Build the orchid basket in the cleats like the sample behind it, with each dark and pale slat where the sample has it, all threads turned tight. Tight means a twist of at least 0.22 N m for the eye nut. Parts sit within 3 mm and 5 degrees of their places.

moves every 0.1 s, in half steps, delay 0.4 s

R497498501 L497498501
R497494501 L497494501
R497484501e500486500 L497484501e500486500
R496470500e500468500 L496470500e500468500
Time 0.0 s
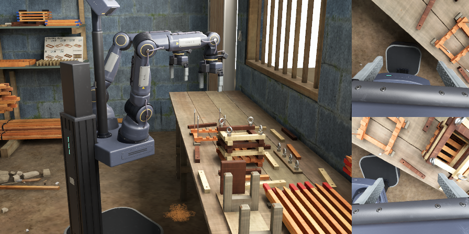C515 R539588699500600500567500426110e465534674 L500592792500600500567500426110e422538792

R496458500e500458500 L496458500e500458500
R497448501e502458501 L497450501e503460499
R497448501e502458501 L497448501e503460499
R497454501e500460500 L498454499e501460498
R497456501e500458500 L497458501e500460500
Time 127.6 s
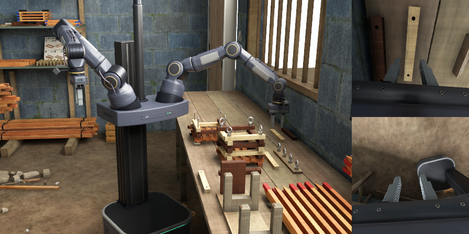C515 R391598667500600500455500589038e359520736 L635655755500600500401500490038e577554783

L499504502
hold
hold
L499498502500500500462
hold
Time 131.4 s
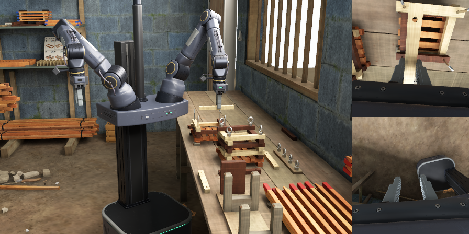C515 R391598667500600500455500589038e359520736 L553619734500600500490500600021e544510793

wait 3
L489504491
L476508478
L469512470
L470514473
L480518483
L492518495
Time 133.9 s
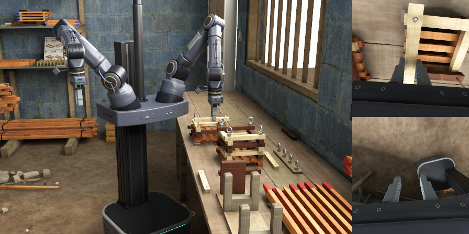C515 R391598667500600500455500589038e359520736 L546636727500600500490500599021e550518776

hold
hold
hold
hold
hold
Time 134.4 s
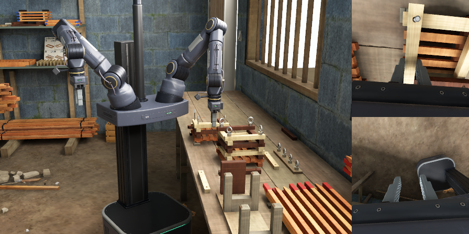C515 R390598667500600500455500589038e359520736 L546641727500600500490500599032e551520774

L501474503
L505448503498498499500
L516426505494494498500
L530420510491486499492
L555434519489474498500
L579456525488464497500
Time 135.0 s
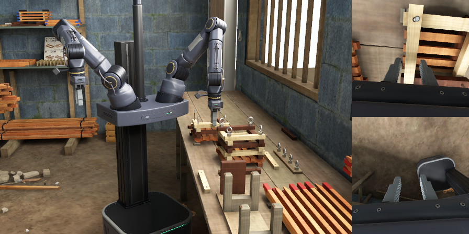C515 R391598667500600500455500589038e359520736 L546636727500600500489500599038e549517778

L595480530488458497500
L598502532489456495500
L603518533489456495500
L600528534490458493500
L600534534491456492500
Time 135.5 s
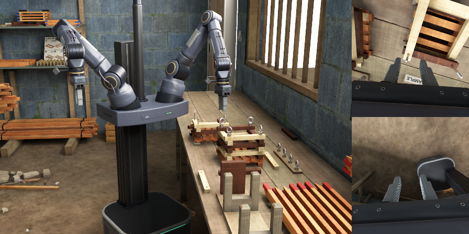C515 R390598667500600500455500589038e359520736 L563621732504599490464511593030e545510794

L598534532491456492500
L596532531491458492500
L597532534492458490500
L599534535493456488500
L595532533493458488500
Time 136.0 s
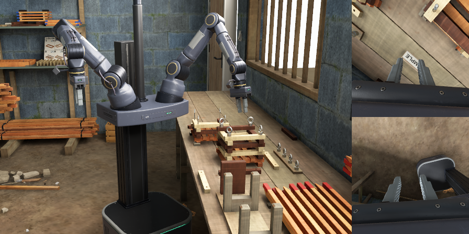C515 R391598667500600500455500589038e359520736 L591629741515598485431521569030e552515795

L594532535497458491500
L595534538499458494500
L591534535499458497500
L591532535501458498500
L587532535500460500500
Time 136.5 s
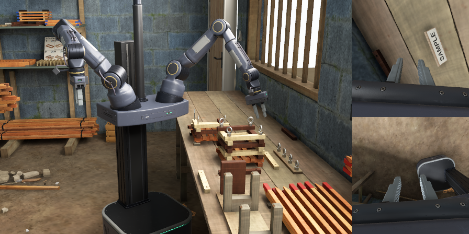C515 R391598667500600500455500589038e359520736 L618638750529595488412532534030e560524789

L579528532500464500500
L562522526501470498500
L541514517499480497500
L519506508498490499500
L505500503
